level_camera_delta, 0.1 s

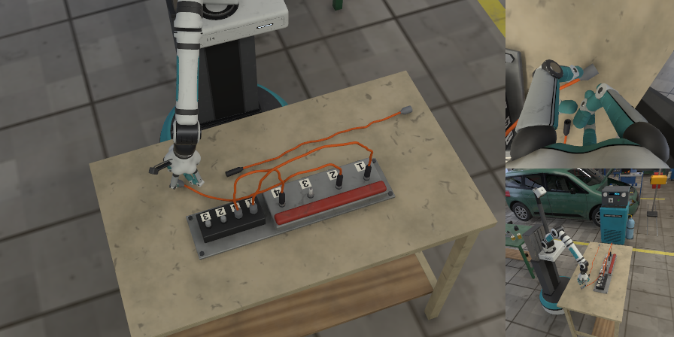R -299 1766 1119, -20 98 6, 33 1 94, 31, tips 0 -30 146, -20 6 93, 12 17 147, -12 16 147, -26 -8 108. Base. Camera 2618, -4 84 54, 100 4 0

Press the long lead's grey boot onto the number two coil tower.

R498518499501508503501t500500500i500500500m500500500r500500500l500500500
